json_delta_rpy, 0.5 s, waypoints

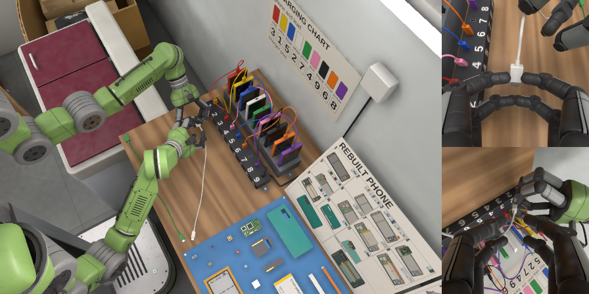R 536 70 164, 64 47 -61, -1 80 60, 24, tips 18 -20 147, 18 20 147, -18 20 147, -18 -20 146. L 562 123 91, 0 -64 -77, -100 0 0, 12, tips 18 14 130, 18 -14 130, -18 -6 130, -18 6 130. Base. Camera 366 -433 1172, 19 37 -91, 87 -49 -2

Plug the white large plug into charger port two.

{"right": {"position": {"x": 0.8, "y": -2.7, "z": 0.0}, "rotation": {"roll": -0.2, "pitch": 0.4, "yaw": -0.1}, "index": {"index_x": 0.0, "index_y": 0.4, "index_z": -0.4}, "middle": {"middle_x": 0.0, "middle_y": 0.2, "middle_z": -0.3}, "ring": {"ring_x": 0.0, "ring_y": -0.3, "ring_z": 0.1}}, "left": {"position": {"x": -0.7, "y": -0.3, "z": -0.6}, "grip": 0.00, "thumb": {"thumb_x": 0.0, "thumb_y": -2.9, "thumb_z": -1.3}, "index": {"index_x": 0.0, "index_y": 5.0, "index_z": -2.1}, "middle": {"middle_x": 0.0, "middle_y": 4.1, "middle_z": -2.1}, "ring": {"ring_x": 0.0, "ring_y": -4.1, "ring_z": -2.1}}, "base": {"forward": 0.3, "left": 0.4, "turn_left": 0.0}}
